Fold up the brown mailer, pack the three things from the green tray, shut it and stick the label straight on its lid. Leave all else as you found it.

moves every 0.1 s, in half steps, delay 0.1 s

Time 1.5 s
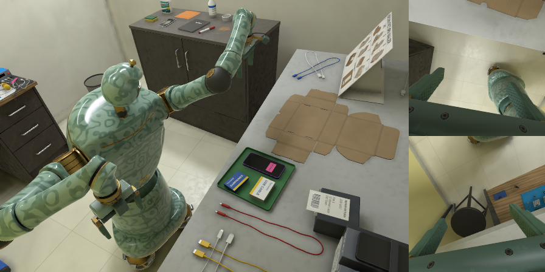C541 R415677365500600500567500575110e349640343 L526653528499600500449500414110e495626469

hold
R498492502 L498494502
R498480502e491472509 L496480504e496486506
R496462504498500498500e487450517 L494464504498500498500e491472509
R496448506e487438519 L494450506e487460513
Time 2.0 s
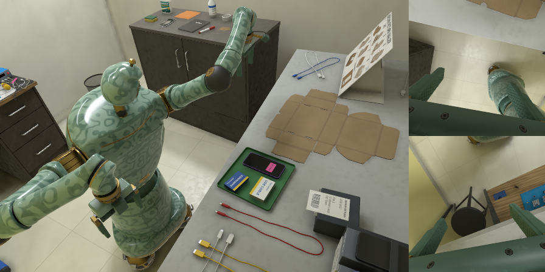C541 R415674364500600499567500574110e349637343 L525650528499600500449500414110e494625469

R496446504e491438519 L498446504e485454513
R500452500e493442518 L502452500e485458511
R500454500e493444518 L500454500e485458511
R500458500e495450516 L498458500e487464509
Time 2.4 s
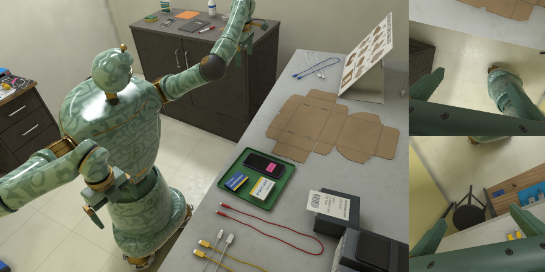C541 R415662365501600499567500575110e346624348 L525639529500600500449500414110e491615472

R500464500e495456512 L500464500e489468507
R500462498e497454514 L502462498e489466509
R500464500e497454514 L502462498e489468507
R502474500502500500500e499460510 L500474498500500500500e494478504
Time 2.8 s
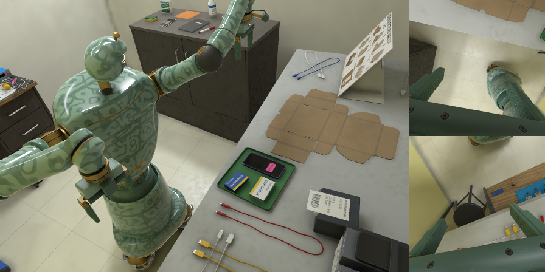C541 R415654365501600499567500575110e345613351 L525630528500600500449500414110e489607474

Re502474506 L502490498502500502500
R502500498
L500500500500500500500
hold
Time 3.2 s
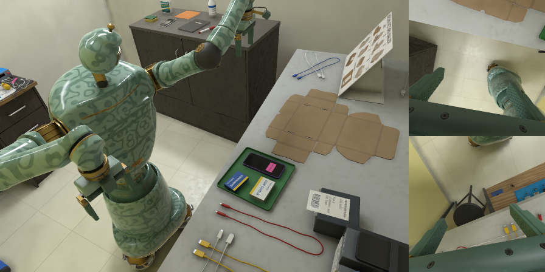C541 R416653365500600500566500575110e345608352 L526629528499600501449500414110e488605475

L498496502
hold
L500498502
L500498506502500498500
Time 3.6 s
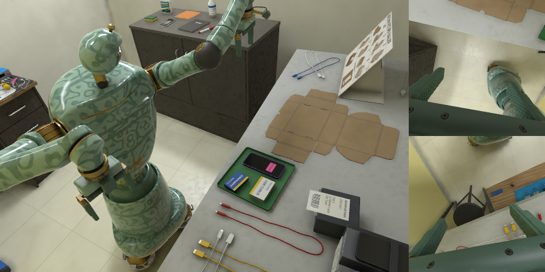C541 R416652365500600500567500575110e345608352 L526628528499600500449500414110e488605475

L497496514
L497496520504500496500
L498494524508500495500
L498492530510500495500
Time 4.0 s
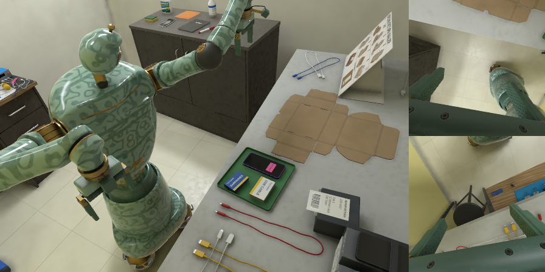C541 R415652365500600500567500575110e345608352 L525628531501600503449503414110e489605475

L495490536513500493500
L495486540517502491500e520528507
L495482544521502491500e523530512
L493478548525502492500e523530516
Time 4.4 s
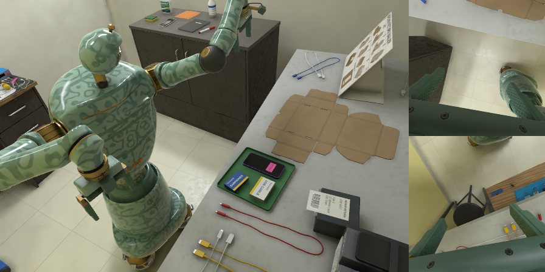C541 R415652365500600500567500575110e345608352 L525625539507599514449516415110e492609477

L488472549527504492500e523534516
L486466549531504492500
L486460549537506493500
L487450543543508493500e524544522
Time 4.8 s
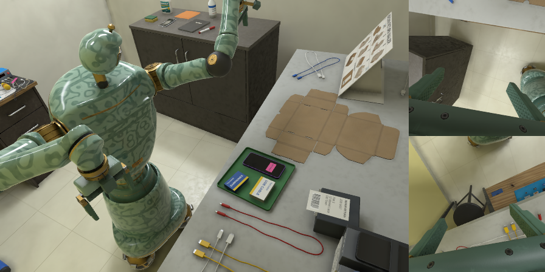C541 R415652365500600500567500575110e345608352 L522619549513593535448536423110e497616480

L483440537548508495500e524548524
L482432531554510500500e524550528
L483424519558512502500e522552530
L486418505564514507500e520556532
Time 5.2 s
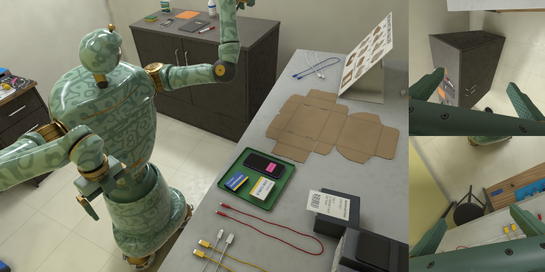C541 R415652365500600500567500575110e345608352 L519605557519574565444562445110e502626485

L489412487569514511500e518556533
L494408466577516516500e517562539
L500408442583516520500e515564545
L508416416586514526500e511562547
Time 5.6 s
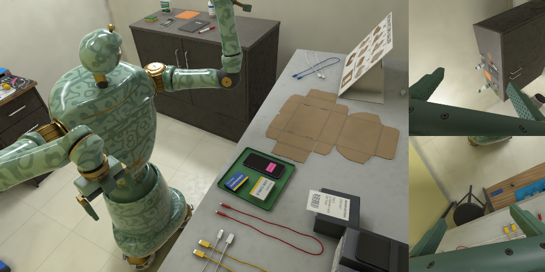C541 R415652365500600500567500575110e345608352 L517586551523533592433574491110e506638492

L516428391592514531500e506562551
L526446364596512535500e504562556
L531472348596508535500e502554560
L533500348586504526500e499542566
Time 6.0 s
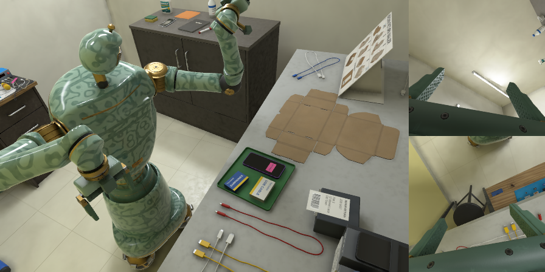C541 R415652365500600500567500575110e345608352 L522572525532474591420544540110e507651502

L534526366571502513500e499522570
L532542392560496506500e499506576
L528544412567480511500e496494584
L522530413598442525500e491484600
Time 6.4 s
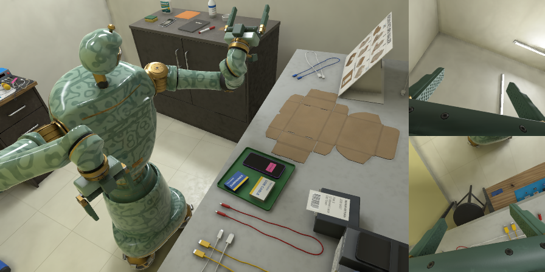C541 R416652364500600500567500575110e345608352 L529578498535435567415508552110e507657517

L520520411624404535500e484478605
L522522411626388529500e481474597
L526528412619386519500e478474585
L526528418610394506500
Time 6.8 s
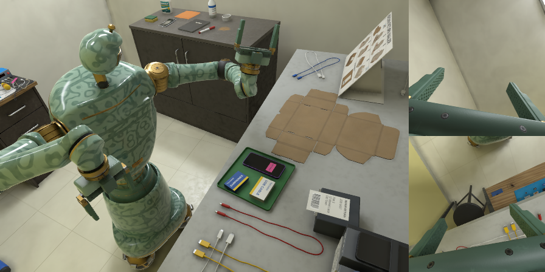C541 R416652365500600500567500575110e345608352 L534584478525404513408472472110e504653537

L517520425599404493500
L509514428591414483500
L507516430586424476500
L505522432582438472500e488490523
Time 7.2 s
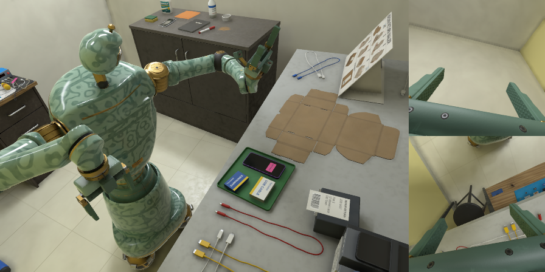C541 R416652365500600500567500575110e345608352 L538589461528411463451520415110e500648548

L501532428578456472500
L498540418572480481500
L495542405560504496500
L486544395553522514500e519484465
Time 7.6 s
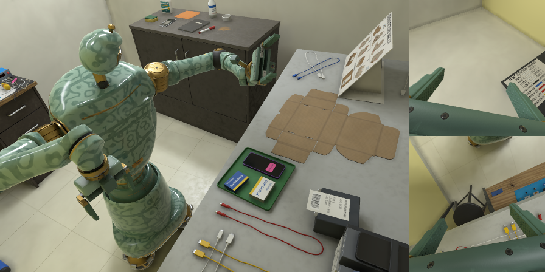C541 R416652365500600500567500575110e345608352 L539598444528437427480570431110e499646551

L474544392550532526500e524476452
L463542397550532530500e524472448
L457544407550530530500e520466449
L448544420550528526500e516458451
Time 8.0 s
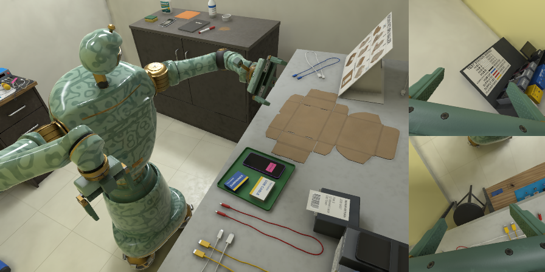C541 R416652365500600500567500575110e345608352 L533609421518473405454583468110e503643542

L452544436552522524500
L450542448555518522500
L453540462555514518500
L456536477553510514500
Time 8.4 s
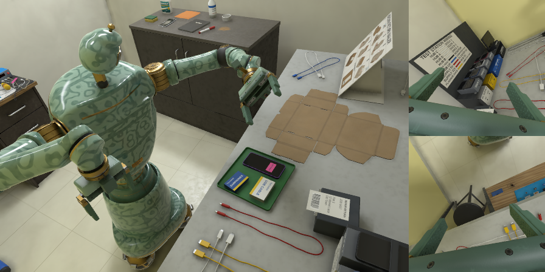C541 R416652365500600500567500575110e345608352 L523619408504513401437577508110e506634531

L461534491551504510500
L468528502552500508500e494442466
L475522510550498504500e492440467
L481518517546496501500
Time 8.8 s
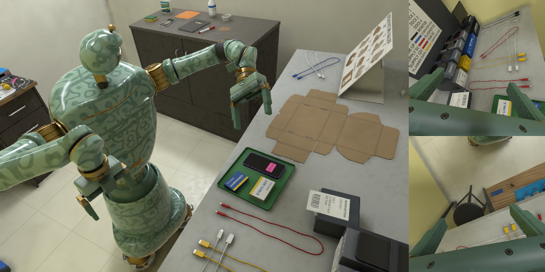C541 R415652365500600500567500575110e345608352 L515626406499549413432563537110e506623523

L484514527544492499500
L493516536544490495500
L503520542543492493500
L511528549541492493500
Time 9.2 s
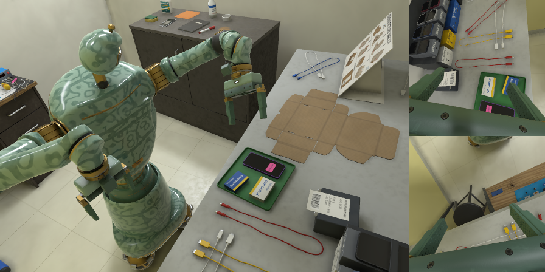C541 R415652365500600500567500575110e345608352 L513630412504575434430550552110e503613517

L516536559542494495500
L519544568542496497500e490478501
L525552574540500499500e493486510
L525556576538502499500e497496512
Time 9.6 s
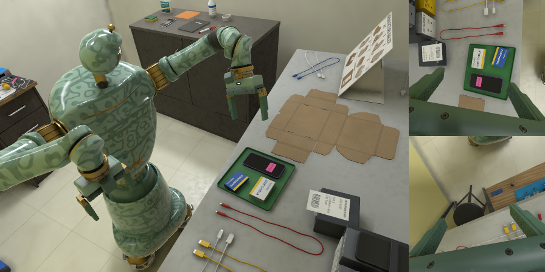C541 R415652364500600500567500575110e345608352 L517639426509591459430534562110e501607517

L521554576536504501500e499500512
L517548569532504504500
L513540563528504506500
L510534555524504504500
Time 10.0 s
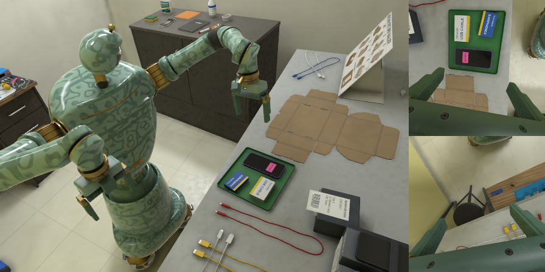C541 R415652365500600500567500575110e345608352 L521649441506598483431517570110e501607520

L507526545518504503500
L504518534514502503500
L502512522510502503500
L501506512
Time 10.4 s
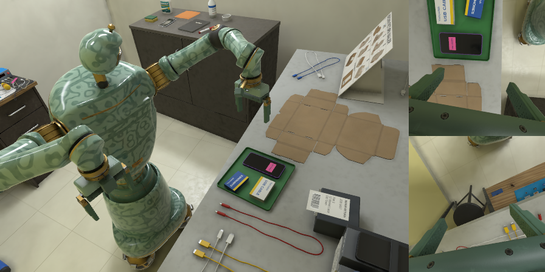C541 R416652365500600500567500575110e345608352 L523655450504600495432506573110e501609522

hold
L500500502502500500500
hold
hold
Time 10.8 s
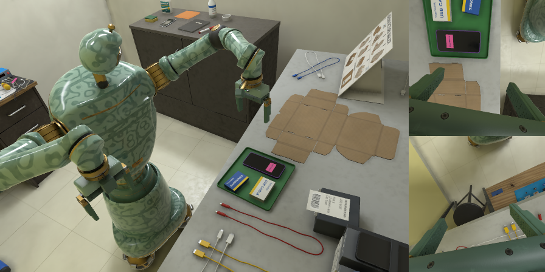C541 R416652365500600500567500575110e345608352 L523655451503600497433504574110e501609522

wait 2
R504500500498502498500
R512502499496502496500
R520502497495502492500
R527502494491502489500
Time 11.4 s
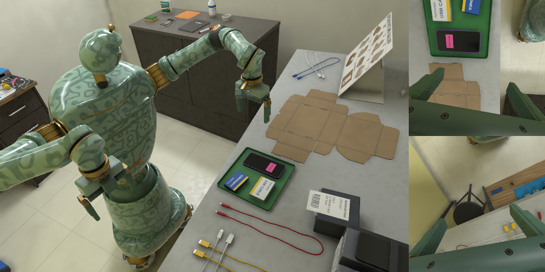C541 R417653364502600498567500574110e346608352 L523655451503600497433504574110e501609521

R534504494489502485500e510498501
R543504493489502481500e510494503 Le496494502
R551500494488502477500e512498501
R559498494486500475500e514500499
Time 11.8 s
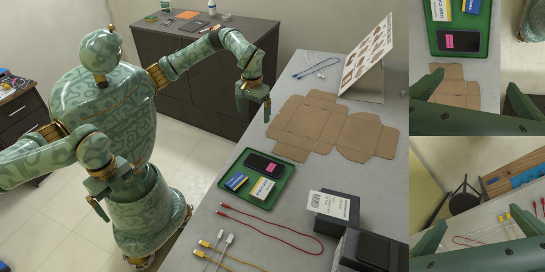C541 R424654363512599491568498573110e348607352 L523656451503600497433504574110e501608521

R567496495484498471500e514500499
R574490497484496465500e516502499
R580484502483492463500e518502499
R586478508481486459500e522504500
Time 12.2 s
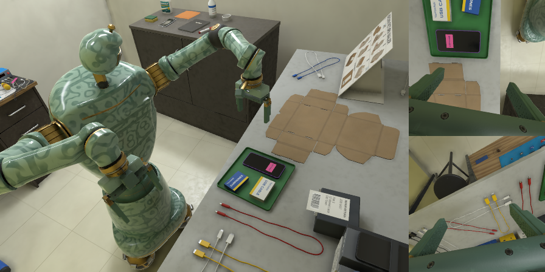C541 R439653361532593481567492574110e352607352 L523656451503600497433504574110e501608521

R591470519481482455500e520508497
R594460529481476453500e522504500
R590452537482470451500e520506499
R583446542480466450500e516510497
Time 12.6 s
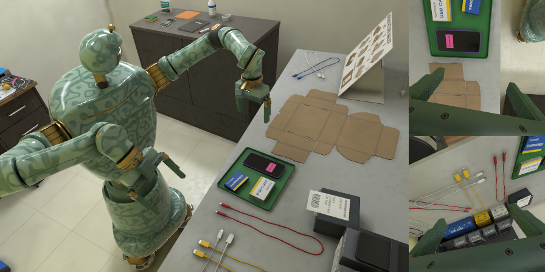C541 R458647365562575475553484583110e357608352 L523655451503600497433504574110e501608521

R571442539476464450500e512512497
R560438534473462452500e502514494
R544438533469458454500e494514494
R530442534463456457500e490514493
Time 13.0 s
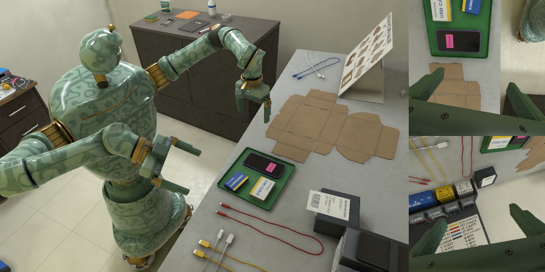C541 R475635373588545485524487596110e360610352 L523655451503600497433504574110e501608521

R517450541459456461500e491518491
R506462551457452463500e489518491
R494474558454450467500e488514493
R481486563452448472500e490516493
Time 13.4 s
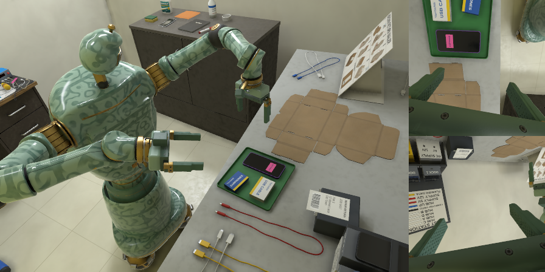C541 R480624382598517508490514598110e358612351 L523655451503600497433504574110e501608521

R471492566448448474500e488516493
R461494565446446476500
R454502557443448480500
R447510544439450482500e484512495
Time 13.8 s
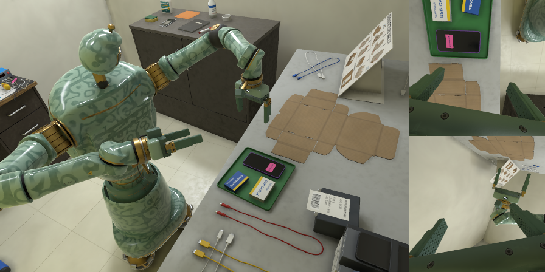C541 R474623396591508541462553575110e356614350 L523656451503600497433504574110e501608521

R443526534437454485500e484512495 L498498502
R445542516438458492500e486508497
R448550500438462498500e486506497
R451558482440468504500e490502499
